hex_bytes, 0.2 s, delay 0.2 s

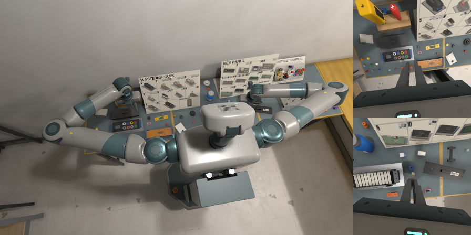R 459 1149 552, 2 100 9, 100 -1 -9, 8. L -271 1005 472, 0 100 0, 99 0 16, 16. Base. Camera 1265, -1 92 38, 100 1 0

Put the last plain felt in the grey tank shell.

80F6CB82980A827713FFF7FC8017FE800800800E0D800800800
